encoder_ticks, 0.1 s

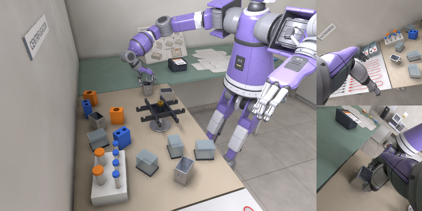R joints 83 54 -98 66 105 -100 -155, 369 -388 71, 0 -1 -100, -97 23 0, 46, tips 15 15 124, 24 76 126, 6 76 125, -10 40 66. L joints 115 88 -85 118 81 -75 31, 406 369 357, 0 0 -100, -100 0 0, 96, tips 15 12 123, 21 -106 124, 4 -106 125, -13 -107 122. Torso joints 526. Base. Camera 896 578 657, -44 -70 -56, -84 54 0
2995,2663,932,2804,3241,916,280,46,15,15,124,24,76,126,6,76,125,-10,40,66,3358,3051,1083,3393,2970,1193,2403,96,15,12,123,21,-106,124,4,-106,125,-13,-107,122,526,0,0,2048

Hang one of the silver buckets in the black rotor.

2995,2663,932,2804,3241,916,280,29,16,31,122,23,70,125,6,70,123,-10,40,63,3358,3051,1083,3393,2970,1193,2403,96,15,12,123,21,-106,124,4,-106,125,-13,-107,122,526,0,0,2048
